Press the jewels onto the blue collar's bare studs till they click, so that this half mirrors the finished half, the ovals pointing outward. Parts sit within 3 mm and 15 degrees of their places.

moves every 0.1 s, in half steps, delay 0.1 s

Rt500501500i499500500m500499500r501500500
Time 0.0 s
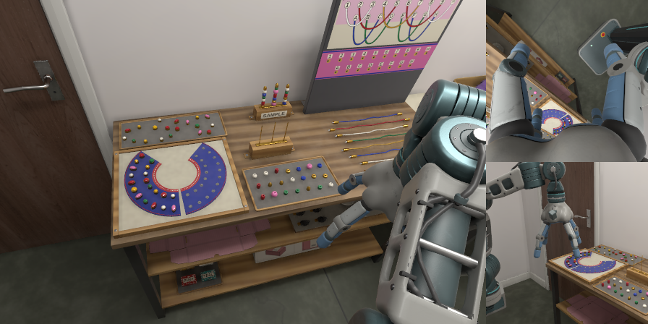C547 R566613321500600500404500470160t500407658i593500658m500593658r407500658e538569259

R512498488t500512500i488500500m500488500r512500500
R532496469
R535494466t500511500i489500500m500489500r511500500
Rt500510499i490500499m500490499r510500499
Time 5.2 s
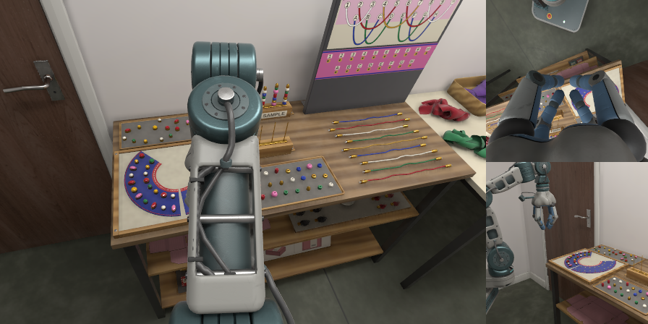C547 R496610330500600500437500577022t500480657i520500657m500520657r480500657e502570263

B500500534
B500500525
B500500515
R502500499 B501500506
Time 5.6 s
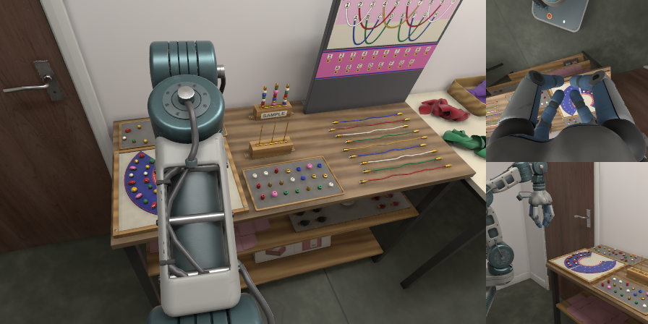C547 R486610329500600500429500571022t500480657i520500657m500520657r480500657e499570263

B506500502
B516500503
B528500506
B539500509
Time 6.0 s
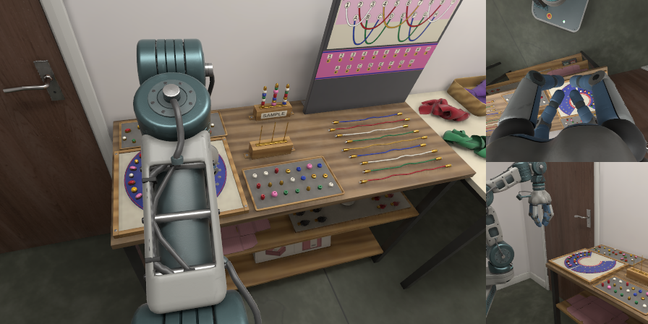C547 R481610330500600500429500570022t500480657i520500657m500520657r480500657e495570263

B548501512
B556501514
B561501513
B563501512
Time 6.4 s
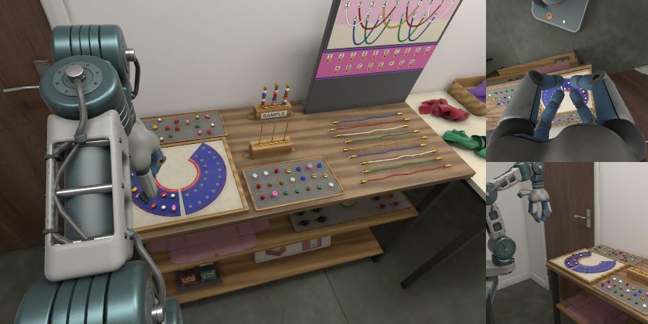C547 R455610336500600500426500567022t500480657i520500657m500520657r480500657e474570269

B563501514
B561501514
B558501512
B552500511
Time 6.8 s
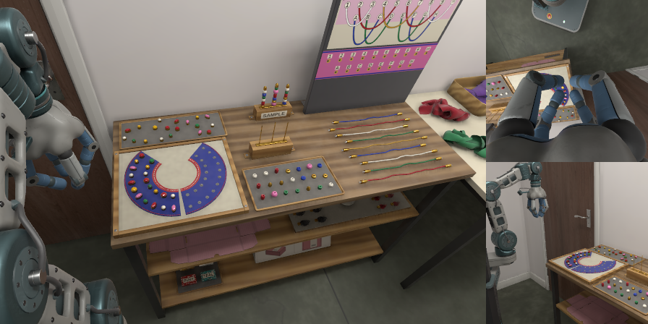C547 R424610341500600500423500564022t500480657i520500657m500520657r480500657e445570275

B543500509
B533500508
B522500506
B511500503
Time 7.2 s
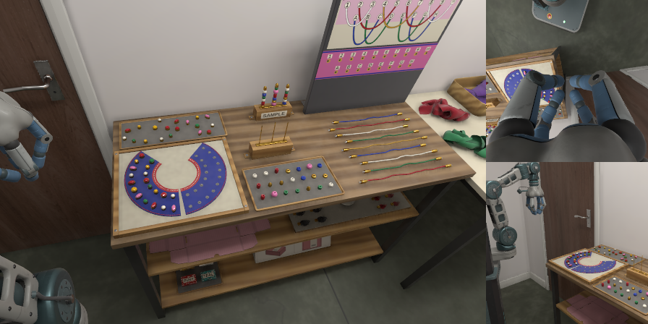C547 R404610344500600500422500562022t500480657i520500657m500520657r480500657e425570279

B505500497
B507500485
B513500471
R498500501 B520499457
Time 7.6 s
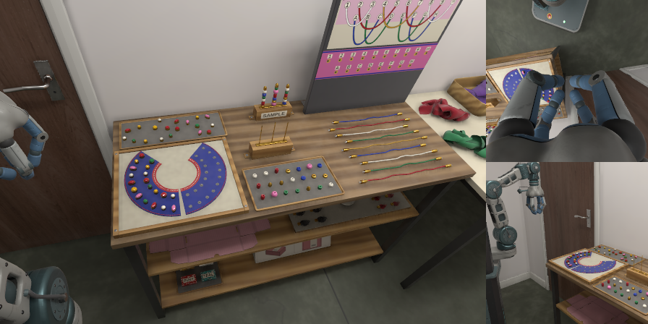C547 R403610345500600500423500564022t500480657i520500657m500520657r480500657e421570280

B525499447
B530498439
B533498433
R501500502 B535498429
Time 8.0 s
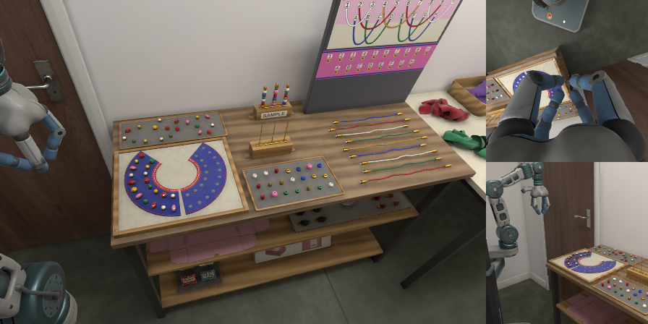C547 R409609351500600500435500576022t500480657i520500657m500520657r480500657e416570283

B536497428
B536497427
B534498432
B531498439
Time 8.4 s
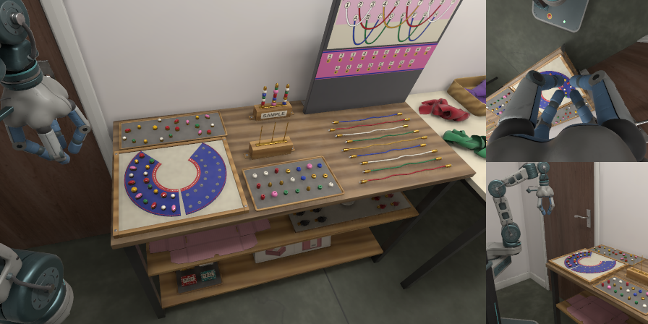C547 R418610357500600500454500589022t500480657i520500657m500520657r480500657e410570289

R500500500 B528498445
B523499455
R498500501 B517499468
B510499480
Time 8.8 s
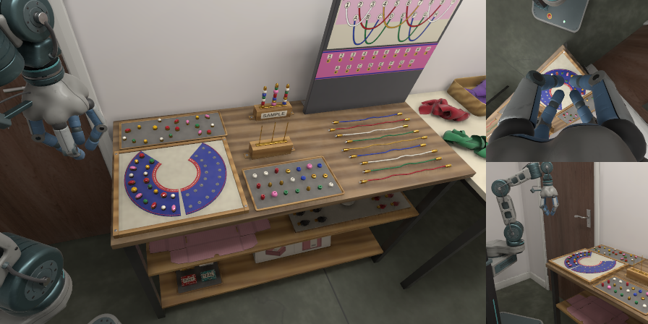C547 R424610361500600500469500595022t500480657i520500657m500520657r480500657e405570295

B504500491
R499500498
hold
hold
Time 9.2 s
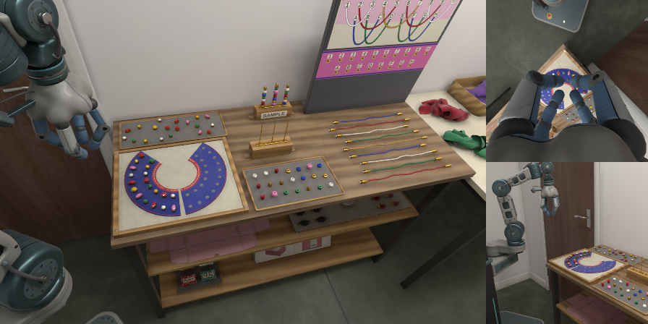C547 R425610361500600500471500596022t500480657i520500657m500520657r480500657e405570297

hold
hold
B503500496
B512500486
B525499471
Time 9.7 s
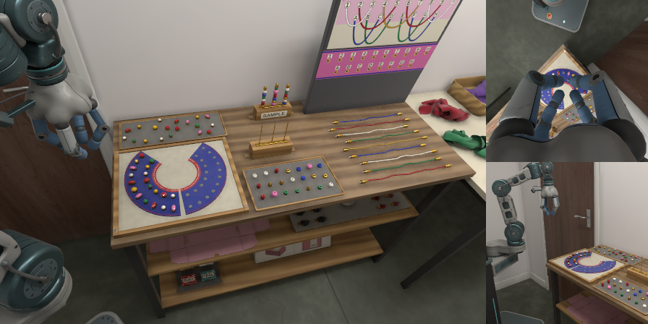C547 R425610361500600500471500596022t500480657i520500657m500520657r480500657e404570297

B538499456
R499500503 B548498446
B555497437
B559496432
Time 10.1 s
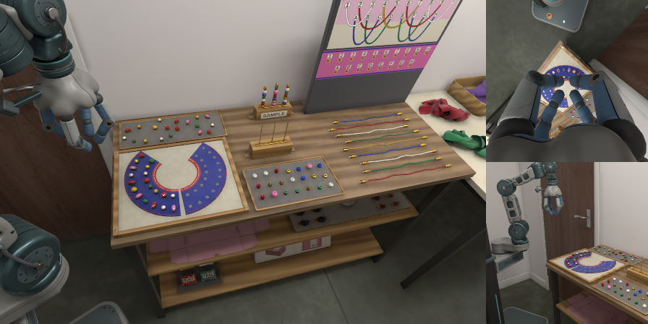C547 R426609367500600500483500599022t500480657i520500657m500520657r480500657e398570306

B560496432
R502500499 B558497436
R502500499 B552497442
B544498449
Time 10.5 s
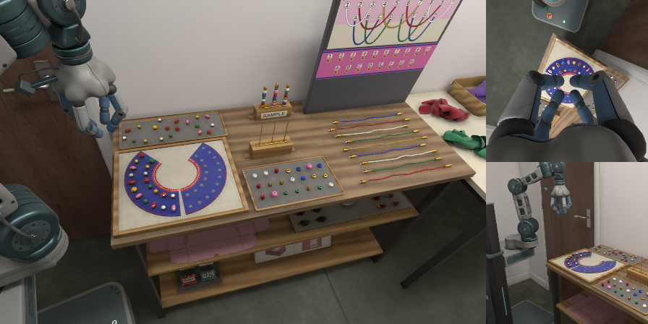C547 R431610378500600500504500600022t500480657i520500657m500520657r480500657e390570324

B534498461
R499500498 B522499477
R499500498 B509499492
R499500498 B508500499
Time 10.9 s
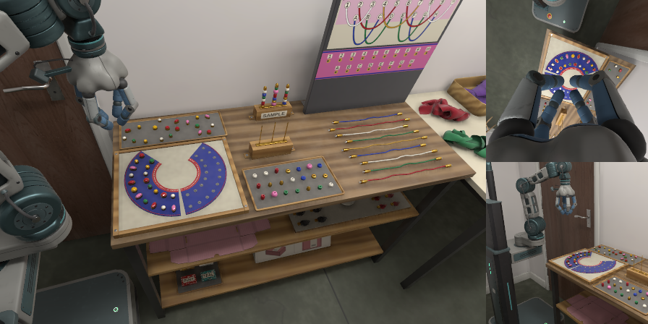C547 R434610384500600500517500599022t500480657i520500657m500520657r480500657e387570335

B518499498
B533499495
B544499496
B552500497
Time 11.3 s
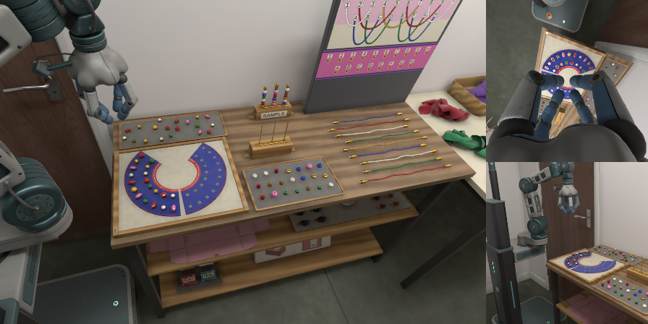C547 R432610390500600500518500598022t500480657i520500657m500520657r480500657e384570343

B558500495
B560499493
B557499492
B552500495
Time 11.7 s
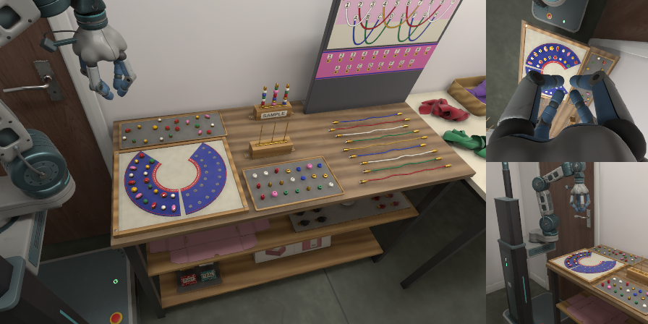C547 R426610413500600500520500598022t500480657i520500657m500520657r480500657e377570366

B544500497
B533500496
B519500497
hold
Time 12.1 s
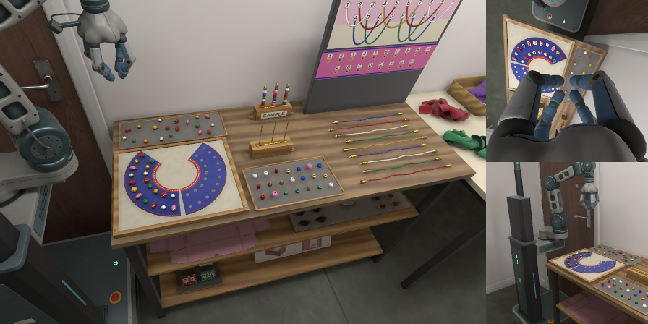C547 R421610432500600500521500598022t500480657i520500657m500520657r480500657e372570385

hold
hold
hold
R511508510500510500500t500501500i499500500m500499500r501500500 B500500500
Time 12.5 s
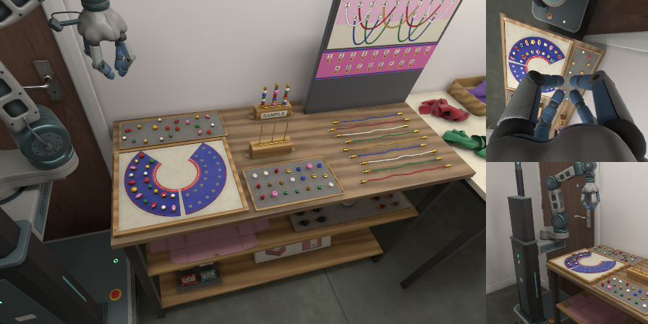C547 R421610432500600500521500598022t500480657i520500657m500520657r480500657e372570386

R528518518500522500500t500503499i496500499m500496499r504500499
R544532532500526500500t500501500i499500500m500499500r501500500
R557540541500526500500t500503499i495500498m500495498r504500498
R567548548500526500500t500500501i501500501m500501501r499500501
